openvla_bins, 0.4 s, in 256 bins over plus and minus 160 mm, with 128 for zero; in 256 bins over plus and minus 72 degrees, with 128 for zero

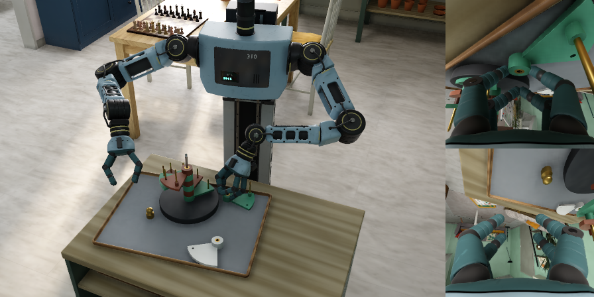R -303 95 1452, 12 98 -15, 99 -10 12, 48, tips 19 -32 131, 19 33 131, -19 32 131, -19 -32 131. L 7 148 1570, -45 88 14, 67 44 -60, 26, tips 19 20 130, 19 -22 130, -19 -5 124, -19 5 124. Base. Camera 1889, -1 -81 -59

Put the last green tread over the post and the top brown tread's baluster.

128 128 128 128 128 128 109 128 128 128 128 128 128 128 128 128 128 128 128 128 122 124 128 128 128 25 128 126 127 128 130 126 128 129 128 128 127 128 128 128 128
